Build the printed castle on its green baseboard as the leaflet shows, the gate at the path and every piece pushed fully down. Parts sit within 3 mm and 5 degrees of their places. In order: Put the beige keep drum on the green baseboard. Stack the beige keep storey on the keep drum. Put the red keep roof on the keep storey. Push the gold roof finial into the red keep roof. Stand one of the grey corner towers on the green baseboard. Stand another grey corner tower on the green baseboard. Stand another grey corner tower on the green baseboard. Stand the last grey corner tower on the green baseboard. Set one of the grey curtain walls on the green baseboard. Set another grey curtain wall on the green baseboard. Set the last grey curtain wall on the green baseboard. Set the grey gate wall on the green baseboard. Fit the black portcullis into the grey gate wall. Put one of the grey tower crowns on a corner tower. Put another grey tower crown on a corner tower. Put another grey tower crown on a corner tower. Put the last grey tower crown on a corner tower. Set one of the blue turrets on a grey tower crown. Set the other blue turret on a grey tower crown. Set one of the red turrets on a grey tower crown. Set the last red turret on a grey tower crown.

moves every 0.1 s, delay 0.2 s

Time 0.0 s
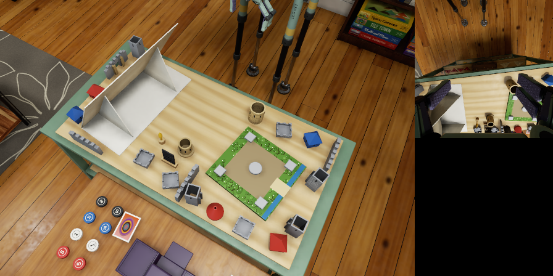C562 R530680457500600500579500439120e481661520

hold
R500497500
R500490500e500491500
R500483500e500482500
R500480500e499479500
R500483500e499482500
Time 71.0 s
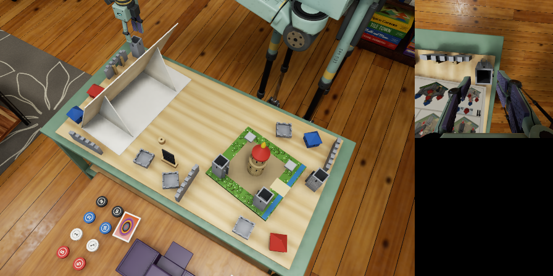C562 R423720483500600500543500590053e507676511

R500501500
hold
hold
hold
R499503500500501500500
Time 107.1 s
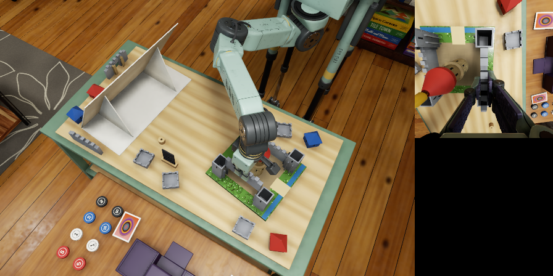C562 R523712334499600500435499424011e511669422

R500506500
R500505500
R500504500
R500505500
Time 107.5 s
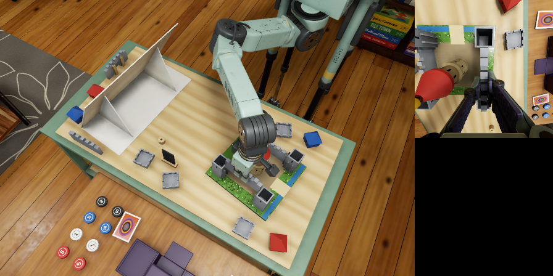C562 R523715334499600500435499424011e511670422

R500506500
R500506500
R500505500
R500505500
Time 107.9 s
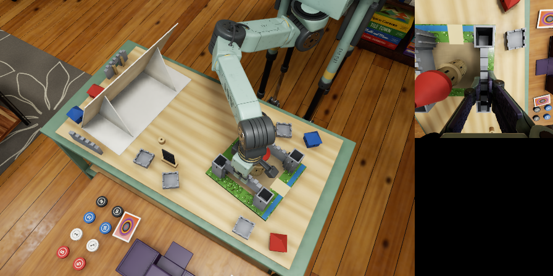C562 R523717334499600500435499424011e510671422

R500505500
R500504500
hold
hold
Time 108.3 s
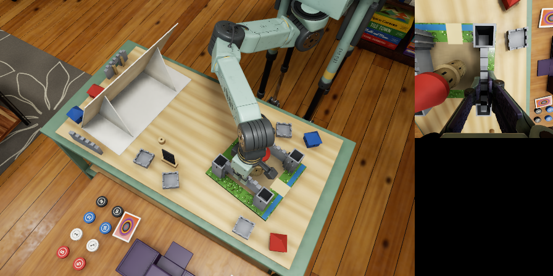C562 R523719334499600500435499424011e510672422

R500500500
R500503500
R500506500
R500511500
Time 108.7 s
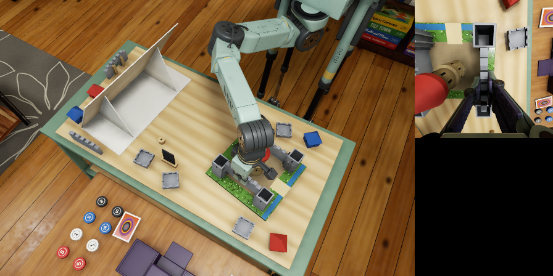C562 R523720334499600500435499424011e510672423

R500515500
R500518500
R500518500
R500515500
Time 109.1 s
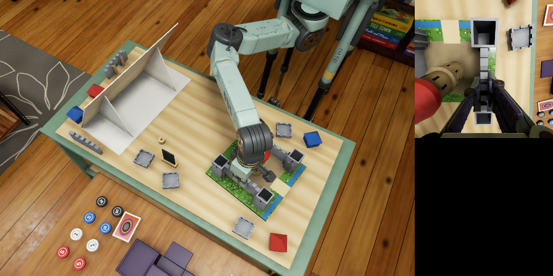C562 R523727334499600500435499424011e508675423

R500512500
R500508500
R500505500
R500504501
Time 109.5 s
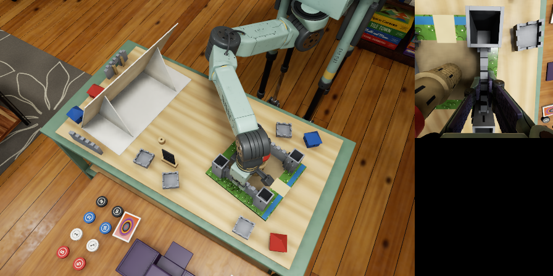C562 R523732334499600500435499424011e507678423

R500503501
R500501500
hold
hold
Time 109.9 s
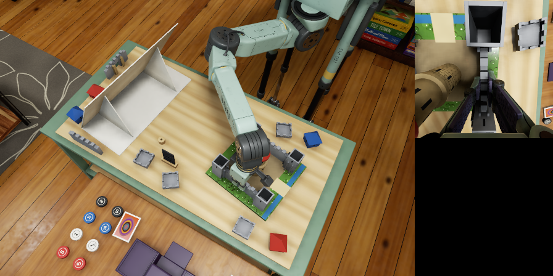C562 R523733334499600500435499424011e507678423

R500502500500500500514
hold
hold
hold
hold
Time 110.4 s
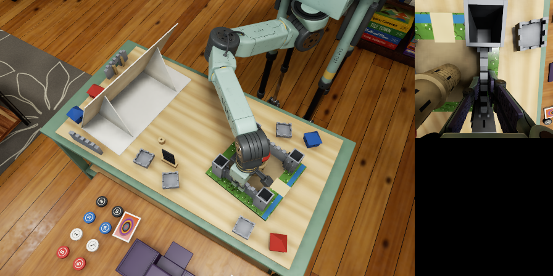C562 R523734334499600500435499424023e507679423

hold
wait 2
R500493500
R500486500
R500474500
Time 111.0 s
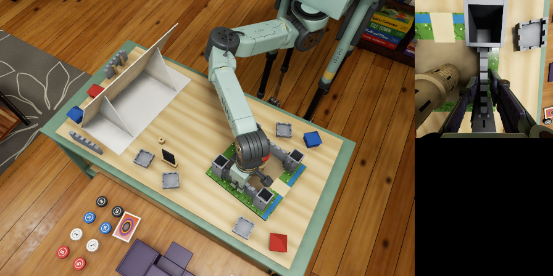C562 R523733334499600500435499424026e507678423

R500464502
R498462510
R496464518
R494464527
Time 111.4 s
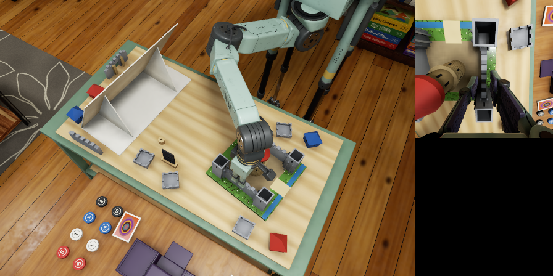C562 R523719336499600500435499424026e509672425

R494463532
R493463535
R493465534501500499500
R493464534
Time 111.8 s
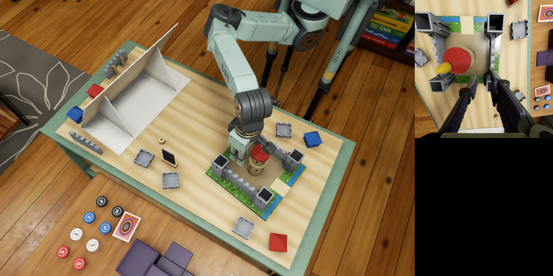C562 R520702349499600499435498424026e507664436

R493464534
R493464534
R493465534
R493467532
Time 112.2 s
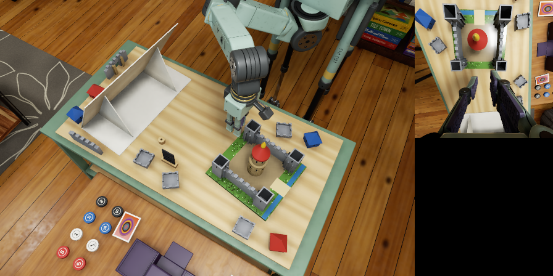C562 R517686365499600499435499424026e506657449

R494471527501500499500
R496479519
R497488512
R499495506
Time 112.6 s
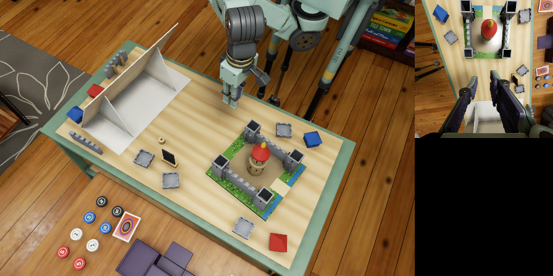C562 R514674376500600499435500424026e507652458

R499498502
hold
hold
hold
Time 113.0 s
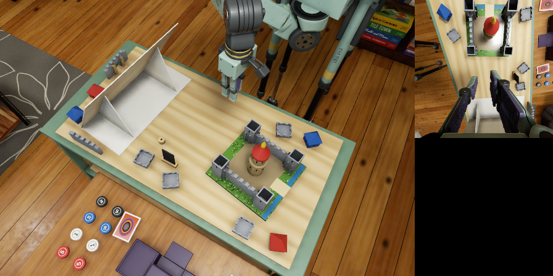C562 R514672378500600500435500424026e508652458

B500499500
B502496500
B504491500
B505486500
B507482500
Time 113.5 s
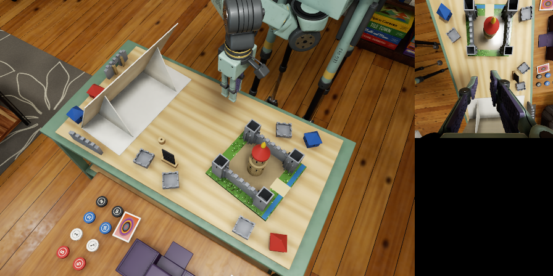C562 R513672378500600500435500424026e506652459

B509478500
B510473500
B511470500
B513467500
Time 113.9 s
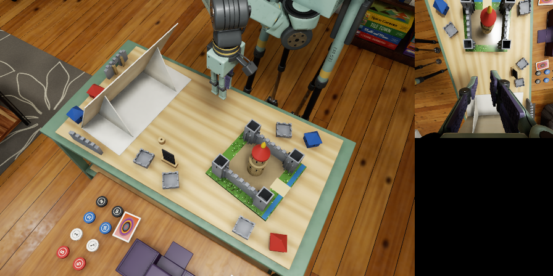C562 R504672381500600500435500424026e496652462

B514464500
B514462500
B515461500
B516458500
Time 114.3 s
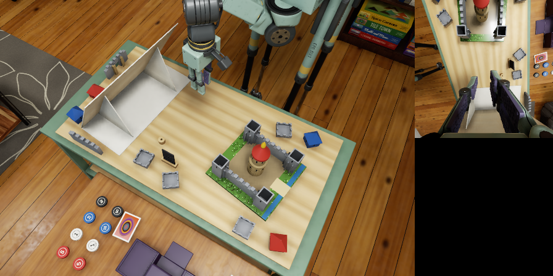C562 R488672385500600500435500424026e480652466

B516458500
B516457500
B516458500
B516459500
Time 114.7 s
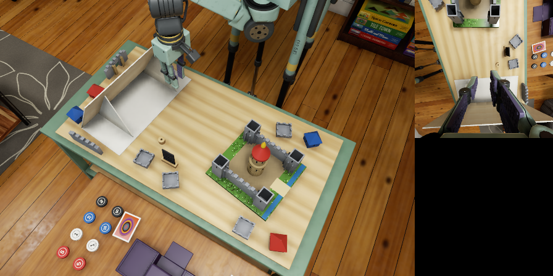C562 R469672391500600500435500424026e461652472

B515460500
B515461500
B514463500
B513467500
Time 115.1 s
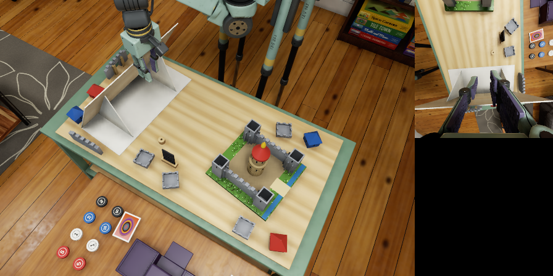C562 R451672397500600500435500424026e442652478

R501500500 B512470500
B511473500
B509476500
B507481500
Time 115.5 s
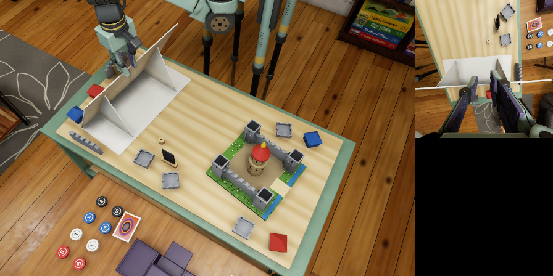C562 R436672401500600500435500424026e428652482

B505485500
B504490500
B502495500
hold
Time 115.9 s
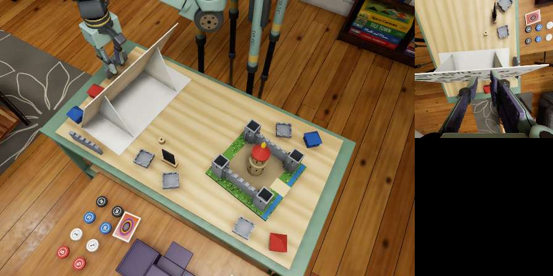C562 R428672404500600500435500424026e421652484

hold
hold
hold
R494501497499499499500
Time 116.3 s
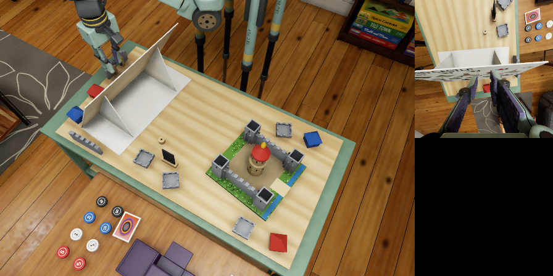C562 R427672404500600500435500424026e421652484

R488503494499499498500
R477506489498498496500
R467509484496497494500
R461516481495496493500
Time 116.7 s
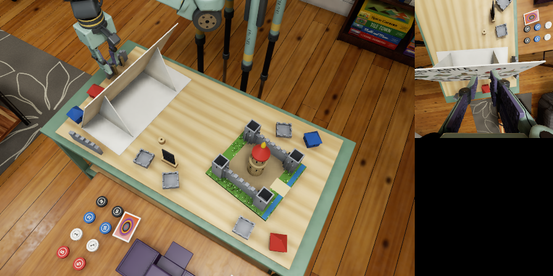C562 R423673402502600499436501423026e419654482

R460523481495496494500
R463528481496496494500
R464531482496496495500
R464533483495497495500
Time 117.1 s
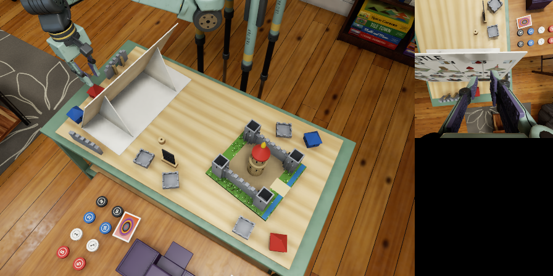C562 R406681394513599493441502419026e415664475

R465535483495497495500
R466536484495497495500
R468537484495497496500
R471540486496497497500
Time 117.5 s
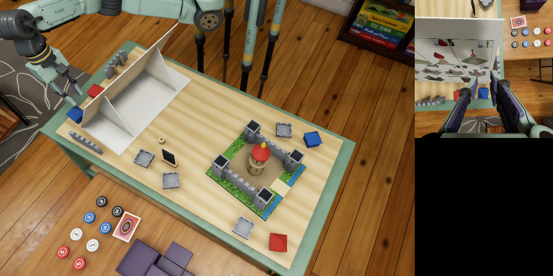C562 R391696386523597488446502416026e413674467

R476542488497498497500
R483543491497499498500
R491539495
R496527499
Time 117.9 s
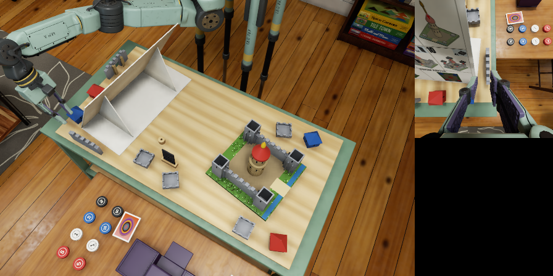C562 R379714381530594484449501414026e413684460

R499515500
R500508500
R500504500
R500502500
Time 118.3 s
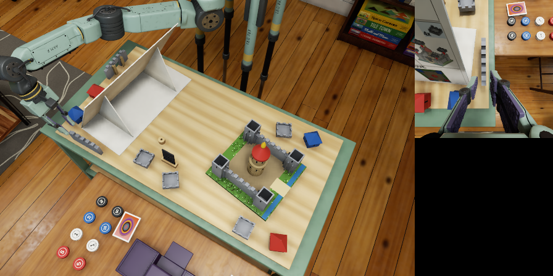C562 R378724380529594483449500414026e412688462

hold
hold
R501504499500499500500
R503509498
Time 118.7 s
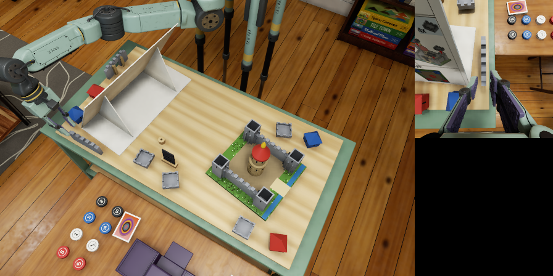C562 R378725380529594483449500414026e411689462

R506516497500499499500
R508520497
R506517497500499500500
R503511498
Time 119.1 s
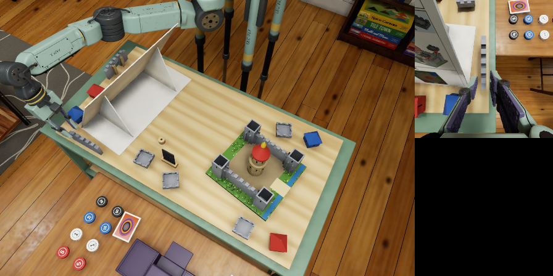C562 R380730379530594483450500413026e410692463

R502505499
hold
hold
R499500500500500500475
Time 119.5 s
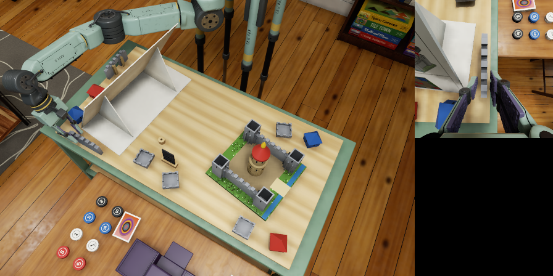C562 R381735378530594483451500413026e410694464

hold
hold
hold
hold
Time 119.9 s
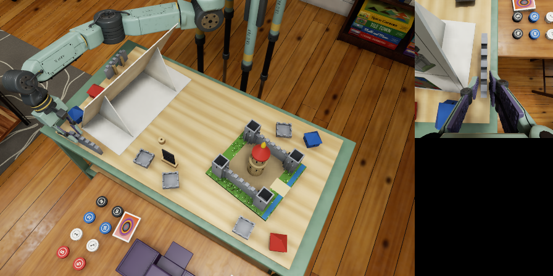C562 R381735378530594483451500413015e410694463

hold
hold
hold
hold
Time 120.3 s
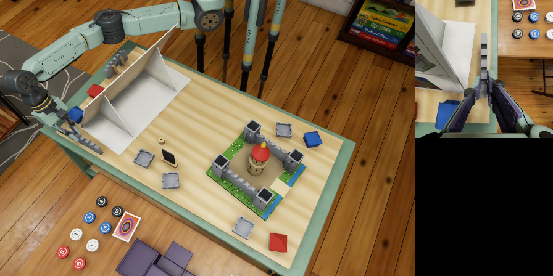C562 R381735378530594483451500413012e410694463

hold
R500494500
R500486500500501500500
R497474504501504500500
R494465508503507500500
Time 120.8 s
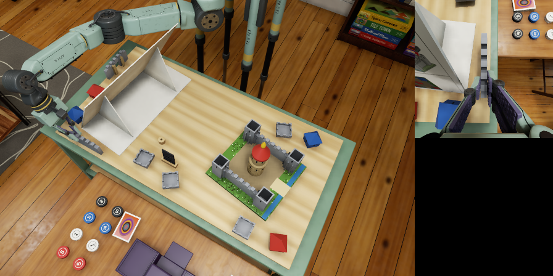C562 R381733378530594483451500413012e410693463

R489460514505511500500
R486461520507516501500
R485470527508521501500
R485482533509525501500
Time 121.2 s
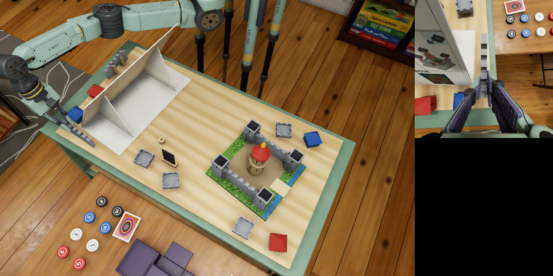C562 R377718383527595485439505421012e412683463

R485489539510528501500
R489491541510529502500
R494492543509531502500
R497493544508531502500
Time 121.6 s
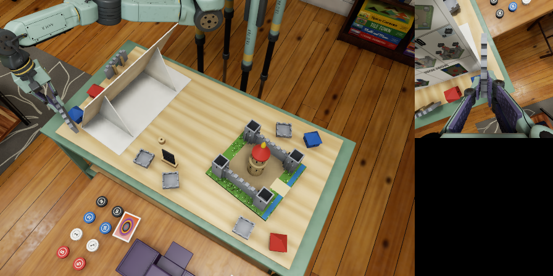C562 R371710398520597489413512452012e410678477

R499493544508531503500
R501494545508532503500
R502494545506532503500
R502494543505530503500
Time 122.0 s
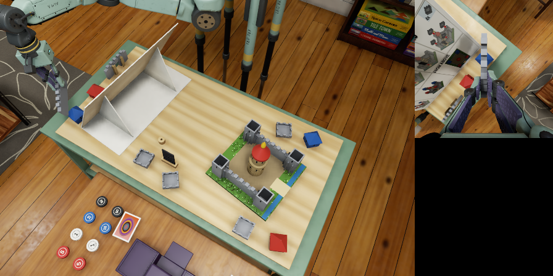C562 R370707418510599494400510499012e410673497

R501494538505527504500
R500494532504523503500
R500496522502516502500
R500498512501509501500
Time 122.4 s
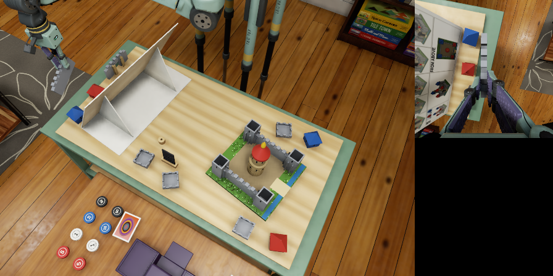C562 R371704436502600499410502543012e414668513

R500499506501505501500
hold
R500500501
hold
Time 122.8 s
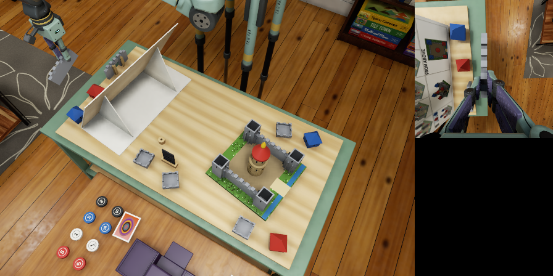C562 R371704441500600500416500554012e415667516

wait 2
B497502500
B490506500
B479511500
B468516500
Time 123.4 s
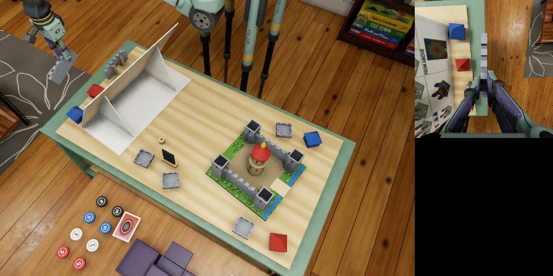C562 R371704441500600500416500554012e417667517

B459521500
B453524500
B447528499
B445529499
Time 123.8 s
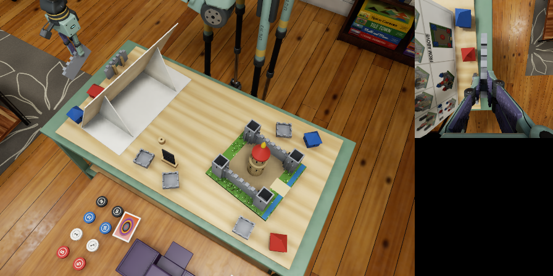C562 R387704449500600500416500554012e434667525

B444530500
B447527500
B451525500
B457522500
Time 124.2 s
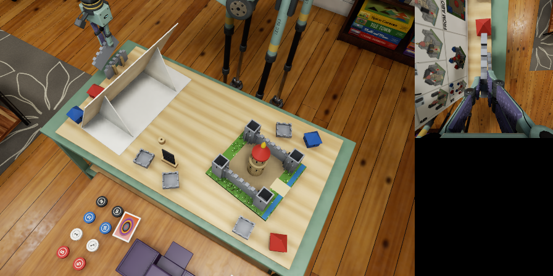C562 R412703461500600500416500554012e459667537

B465518500
B474514499
B484508499
hold
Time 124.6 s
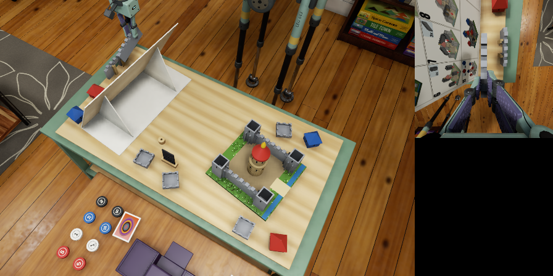C562 R430704469500600500416500554012e476667545

hold
hold
hold
hold
